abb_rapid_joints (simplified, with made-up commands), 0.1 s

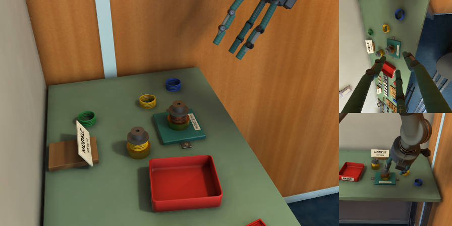R joints 43 32 29 130 52 46 79, 418 -343 189, 56 14 -82, -52 -71 -48, 60. Torso joints 883. Camera 761 396 580, -20 -78 -59, -97 25 0
MoveAbsJ [42.8,31.6,28.9,129.7,51.9,46.2,78.5], v10, fine, tool0;
g_MoveTo 60.1;
Set_torso [883.5];

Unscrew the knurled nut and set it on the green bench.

MoveAbsJ [39.4,27.8,30.6,125.9,53.0,45.7,96.0], v300, fine, tool0;
